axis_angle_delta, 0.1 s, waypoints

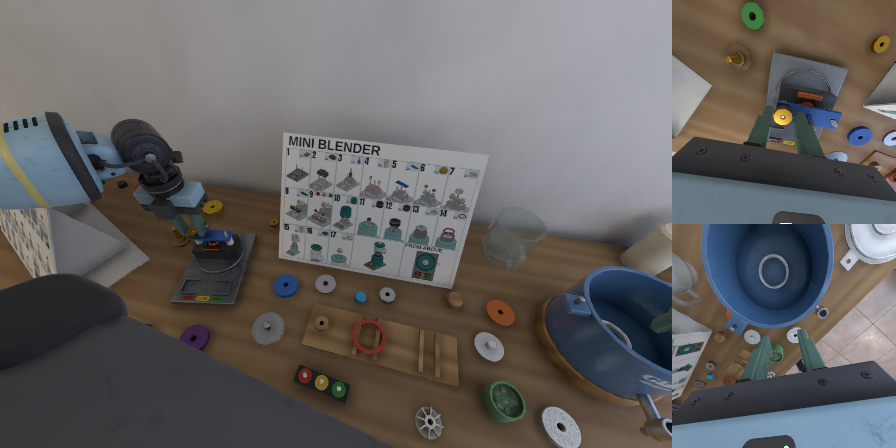R 463 -336 215, 0 1 -100, -50 -87 -1, 38. L 430 471 110, 0 1 -100, 30 -96 -1, 32. Base. Head 22 48. Camera 193 29 554, 62 25 -74, 37 -93 0

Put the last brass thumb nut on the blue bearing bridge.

right position: 0.0 -0.1 0.0
left position: 0.0 0.1 1.3; rotation: -0.02 -0.10 0.99 0.7
base: 0.0 0.0 0.0
head: -0.2 0.0
